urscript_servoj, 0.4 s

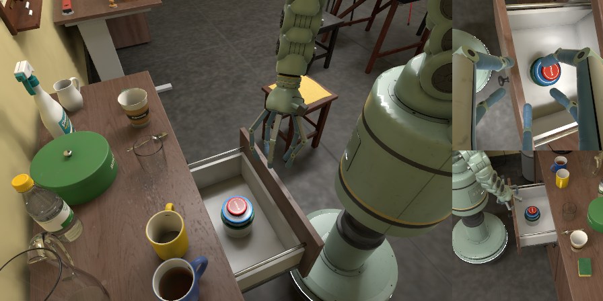R joints 10 14 8 35 51 5 -54, 324 98 269, -4 46 -89, 95 -27 -18, 74, tips 0 -43 192, 41 -13 192, 26 35 191, -25 35 191, -41 -13 191. Torso joints 172. Camera 238 599 851, 28 -61 -74, -92 -38 -4
servoj([0.1816, 0.2438, 0.1406, 0.6042, 0.8944, 0.0946, -0.9343])
rq_move(152)
set_thumb([0.000, -0.043, 0.192])
set_index([0.041, -0.013, 0.192])
set_middle([0.026, 0.035, 0.191])
set_ring([-0.025, 0.035, 0.191])
set_little([-0.041, -0.013, 0.191])
set_torso([0.172])

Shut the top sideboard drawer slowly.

servoj([0.5869, 0.3280, 0.1803, 0.5954, 0.7476, 0.1236, -1.0866])
set_thumb([0.000, -0.042, 0.191])
set_little([-0.040, -0.013, 0.191])
